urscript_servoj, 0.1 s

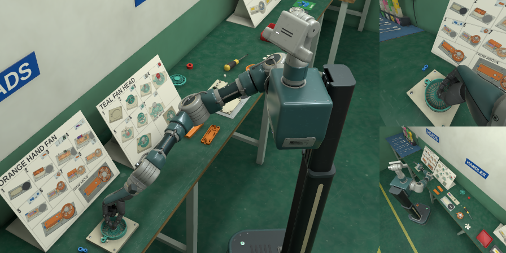R joints 62 0 -82 60 26 -50 97, 658 206 41, 9 48 -87, 98 -20 0, 0, tips 15 39 123, 17 55 124, 6 43 73, -10 40 65, -21 39 59. Torso joints 716. Base. Camera 419 1184 1337, -2 -75 -66, -100 3 0
servoj([1.0782, 0.0012, -1.4394, 1.0544, 0.4500, -0.8661, 1.7002])
rq_move(255)
set_thumb([0.015, 0.039, 0.123])
set_index([0.017, 0.055, 0.124])
set_middle([0.006, 0.043, 0.073])
set_ring([-0.010, 0.040, 0.065])
set_little([-0.021, 0.039, 0.059])
set_torso([0.716])
set_base([0.000, 0.000, 0.0000])

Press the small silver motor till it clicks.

servoj([1.0688, -0.0071, -1.4406, 1.0338, 0.4419, -0.8516, 1.6998])
set_thumb([0.016, 0.049, 0.120])
set_index([0.018, 0.046, 0.121])
set_middle([0.006, 0.043, 0.072])
set_ring([-0.010, 0.040, 0.064])
set_little([-0.021, 0.039, 0.058])
